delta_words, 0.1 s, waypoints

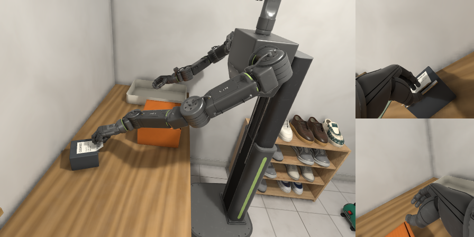R -78 501 1162, -64 58 -51, -62 0 78, 25, tips 12 20 104, 17 58 105, 3 58 105, -10 58 102, -23 60 92. L -288 612 731, -43 89 -16, 83 46 31, 13, tips 13 -27 105, 20 -51 106, 5 -53 106, -8 -33 55, -18 -32 50. Base. Camera 704, 6 52 85, 99 -11 0

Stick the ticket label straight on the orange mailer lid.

R near 1 tipaway 0 open 1t500500500i500500500m500500500r500500500l500499500 L right 0 tipaway 0 close 13t500492499i500509499m500508499r500500501l500500500 B501500500
